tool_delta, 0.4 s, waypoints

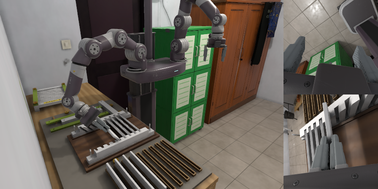R -184 488 722, 78 59 -24, -62 64 -45, 7. L 440 238 1084, 0 100 0, -99 0 16, 94. Base. Camera 592, -1 39 92, 100 2 0

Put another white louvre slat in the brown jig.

R483500520501499500493 L500500500500500500500 B500500500
